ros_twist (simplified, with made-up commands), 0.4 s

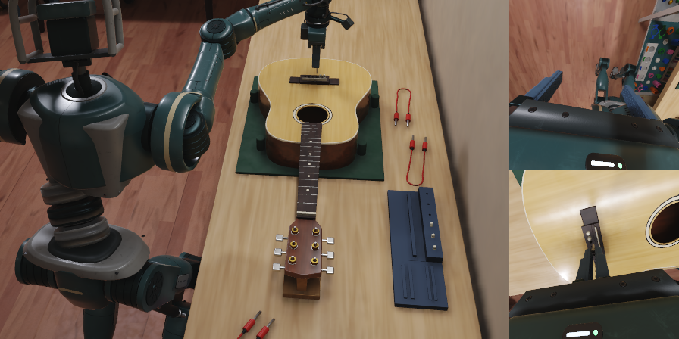R 554 -420 159, -1 0 -100, -98 -18 1, 6. L 308 281 344, 0 0 -100, 0 -100 0, 110. Base. Camera -1027 -720 1119, 73 23 -65, 28 -96 -2

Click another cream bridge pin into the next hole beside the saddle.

right_twist: {linear: {x: 0.002, y: 0.002, z: -0.002}, angular: {x: 0.00, y: 0.00, z: 0.00}}
right_gripper: {position: 0.000}
left_twist: {linear: {x: 0.000, y: 0.000, z: 0.000}, angular: {x: 0.00, y: 0.00, z: 0.00}}
left_gripper: {position: 0.110}
cmd_vel: {linear: {x: 0.000, y: 0.000}, angular: {z: 0.000}}
